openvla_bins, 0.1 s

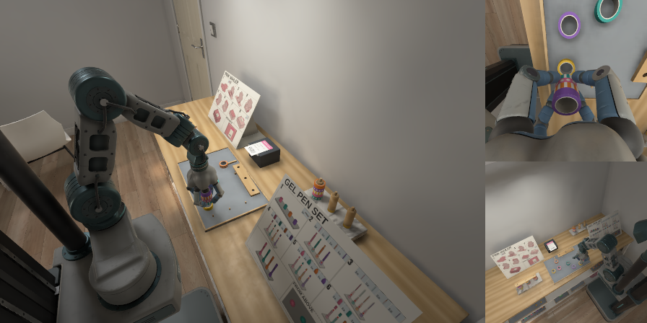R -135 138 914, 6 76 64, 95 16 -27, 36, tips 0 -27 157, 28 0 157, 0 27 157, -27 0 157. Base. Camera 757, -5 -77 -64

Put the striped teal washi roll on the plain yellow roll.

127 128 129 128 127 127 33 128 128 128 128 128 128 128 128 128 128 128 128 128 128 128
